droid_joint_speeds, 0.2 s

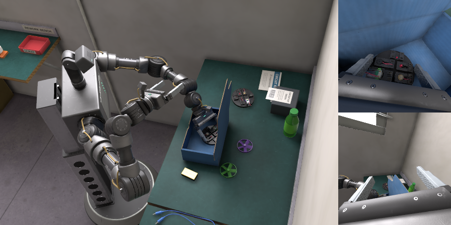R joints 110 63 -36 127 -72 1 -71, 462 -266 575, 80 59 -10, 57 -70 42, 110. L joints 71 -1 -79 64 -41 -14 -106, 643 -172 39, 34 -67 -66, -89 -45 0, 106. Torso joints 721. Base. Camera 407 -1284 1664, 2 63 -78, 97 -18 -13

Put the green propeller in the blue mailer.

[-0.31, 0.24, 0.06, -0.02, 0.22, 0.16, -0.24, 0.15, 0.08, 0.04, 0.05, 0.13, -0.12, -0.05, 0.11, 0.03, 0.000, 0.000, 0.000, 0.00]
